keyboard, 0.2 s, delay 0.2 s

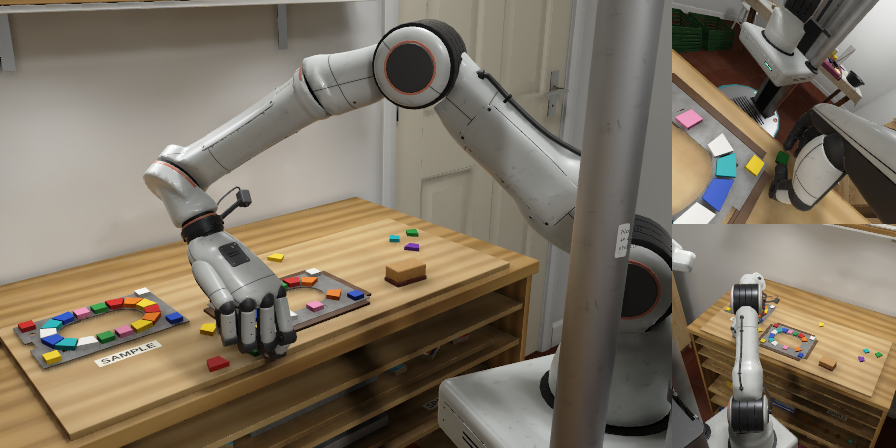R -129 537 934, 0 100 0, 73 1 -68, 15, tips 25 41 154, 25 93 157, 9 62 105, -14 57 94, -31 55 84. Base. Camera 550, 0 33 94, 100 1 0

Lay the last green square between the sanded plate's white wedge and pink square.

> x3 thumb 0 3 0 index 0 -2 0
